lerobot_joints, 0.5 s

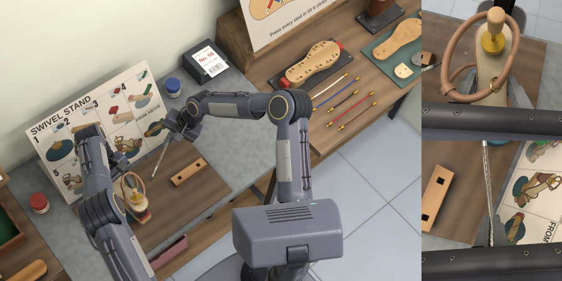R joints 22 53 21 83 -22 35 -119, 594 -194 908, 23 36 -90, 80 47 39, 4. L joints -15 73 -2 49 -4 90 29, 522 24 927, -49 -8 -87, -16 99 0, 51. Torso joints 589. Base. Camera -160 325 2590, 35 -32 -88, -62 -78 4
{"right_j1.pos": 22.0, "right_j2.pos": 52.6, "right_j3.pos": 20.7, "right_j4.pos": 83.3, "right_j5.pos": -22.1, "right_j6.pos": 34.7, "right_j7.pos": -119.0, "right_grip.pos": 4, "left_j1.pos": -14.8, "left_j2.pos": 73.5, "left_j3.pos": -2.0, "left_j4.pos": 48.9, "left_j5.pos": -3.8, "left_j6.pos": 89.8, "left_j7.pos": 29.0, "left_grip.pos": 46, "t1.pos": 589.2, "forward.pos": 0.0, "left.pos": 0.0, "turn_left.pos": 0.0}

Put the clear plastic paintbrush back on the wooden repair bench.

{"right_j1.pos": 22.6, "right_j2.pos": 52.6, "right_j3.pos": 21.0, "right_j4.pos": 83.6, "right_j5.pos": -22.0, "right_j6.pos": 33.7, "right_j7.pos": -119.4, "right_grip.pos": 0, "left_j1.pos": -14.7, "left_j2.pos": 73.6, "left_j3.pos": -2.0, "left_j4.pos": 49.0, "left_j5.pos": -3.7, "left_j6.pos": 89.6, "left_j7.pos": 29.2, "left_grip.pos": 30, "t1.pos": 589.1, "forward.pos": 0.1, "left.pos": 0.1, "turn_left.pos": 0.0}
